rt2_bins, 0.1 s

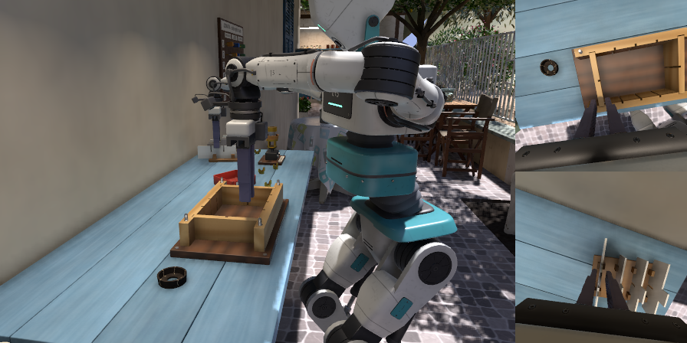R 426 -636 73, 0 0 -100, -19 -98 0, 21. L 434 222 131, 0 0 -100, -39 -92 0, 21. Base. Camera 559 1019 403, -18 -95 -26, -98 19 -1

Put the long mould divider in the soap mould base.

0 128 129 124 128 129 128 255 127 128 128 128 128 128 213 128 128 128
